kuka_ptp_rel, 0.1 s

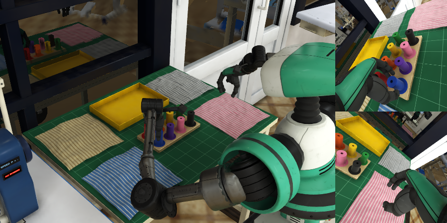R joints 108 75 -92 122 -113 69 -129, 511 -262 950, -1 0 -100, 100 1 -1, 38, tips 15 20 124, 24 73 125, 7 73 125, -10 41 66, -22 39 60. L joints 60 32 -46 97 57 -73 4, 571 61 866, -3 -4 -100, -74 68 0, 39, tips 15 -20 124, 24 -74 126, 6 -74 125, -10 -41 63, -21 -39 57. Torso joints 198. Base. Camera -272 853 1764, 58 -58 -57, -68 -73 4

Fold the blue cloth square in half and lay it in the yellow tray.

R: GRIP(38.7)
L: GRIP(39.2)
L: SET_ring({ring_x 0.0, ring_y 0.0, ring_z 1.1})
L: SET_little({little_x 0.0, little_y 0.1, little_z 0.9})
